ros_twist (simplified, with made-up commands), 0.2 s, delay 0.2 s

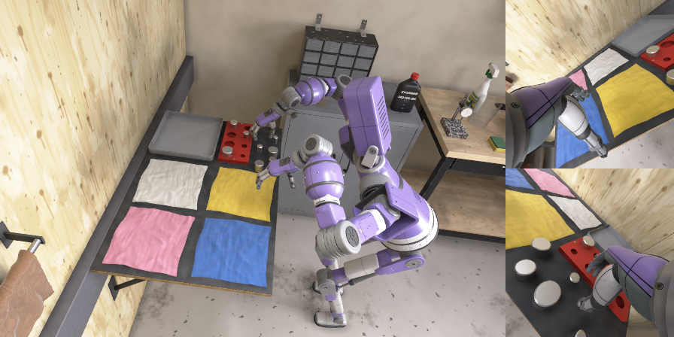R 515 -274 973, 0 0 -100, 95 30 0, 55, tips 15 12 124, 24 83 125, 6 82 126, -10 40 66. L 455 140 1096, 0 0 -100, -100 0 0, 96, tips 15 12 123, 21 -106 124, 4 -106 125, -13 -107 122. Base. Camera 543 1014 1980, 0 -73 -69, -99 -9 9

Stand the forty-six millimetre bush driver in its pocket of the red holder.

right_twist: {linear: {x: -0.081, y: 0.067, z: -0.010}, angular: {x: 0.01, y: -0.02, z: 0.23}}
right_gripper: {position: 0.056}
right_thumb: {thumb_x: 0.000, thumb_y: 0.000, thumb_z: 0.000}
right_index: {index_x: 0.000, index_y: 0.000, index_z: 0.000}
right_middle: {middle_x: 0.000, middle_y: 0.000, middle_z: 0.000}
right_ring: {ring_x: 0.000, ring_y: 0.000, ring_z: 0.000}
left_twist: {linear: {x: 0.000, y: 0.000, z: 0.000}, angular: {x: 0.00, y: 0.00, z: 0.00}}
left_gripper: {position: 0.096}
left_thumb: {thumb_x: 0.000, thumb_y: 0.000, thumb_z: 0.000}
left_index: {index_x: 0.000, index_y: 0.000, index_z: 0.000}
left_middle: {middle_x: 0.000, middle_y: 0.000, middle_z: 0.000}
left_ring: {ring_x: 0.000, ring_y: 0.000, ring_z: 0.000}
cmd_vel: {linear: {x: 0.000, y: 0.000}, angular: {z: 0.00}}
